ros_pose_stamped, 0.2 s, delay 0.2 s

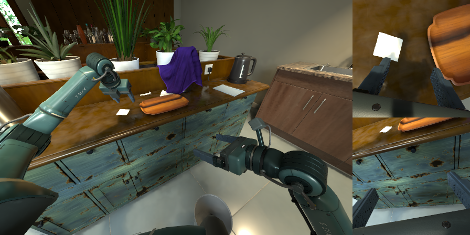R 400 -14 920, 50 77 -39, 81 -58 -9, 110. L 560 405 952, 48 11 -87, 28 -96 3, 65. Head 15 35. Camera 114 23 1215, 79 21 -57, 26 -97 0
right_pose: {position: {x: 0.4001, y: -0.0137, z: 0.9204}, orientation: {x: -0.753, y: -0.361, z: -0.471, w: 0.286}}
right_gripper: {position: 0.1100}
left_pose: {position: {x: 0.5596, y: 0.4049, z: 0.9517}, orientation: {x: -0.957, y: -0.141, z: -0.253, w: 0.022}}
left_gripper: {position: 0.0648}
head: {pan: 0.263, tilt: 0.611}

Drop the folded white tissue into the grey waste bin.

right_pose: {position: {x: 0.4001, y: -0.0137, z: 0.9203}, orientation: {x: -0.753, y: -0.361, z: -0.471, w: 0.286}}
left_pose: {position: {x: 0.5696, y: 0.4564, z: 0.9479}, orientation: {x: -0.938, y: -0.202, z: -0.275, w: 0.054}}
